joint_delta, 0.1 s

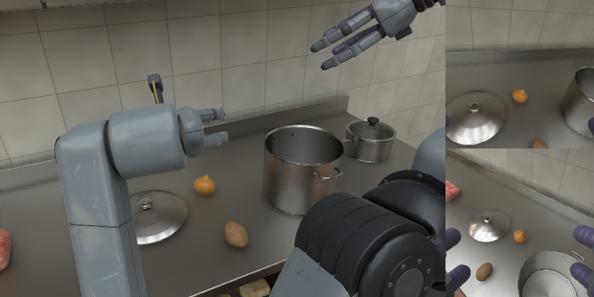R joints 66 52 -22 125 -96 88 -69, 512 -66 504, 61 54 -58, 66 -75 -1, 117, tips 22 -71 176, 22 66 176, -22 66 176, -22 -66 176. L joints -14 36 58 143 -97 84 -90, 465 317 397, 84 -33 -43, -30 -95 12, 151, tips 22 88 176, 22 -88 176, -22 -88 176, -22 88 176. Torso joints 709. Camera -106 462 699, 80 -33 -50, -40 -92 -2

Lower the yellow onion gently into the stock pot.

R576433384439444536551484t500508500i500490500m500490500r500510500 L497495499500499499495500 T502
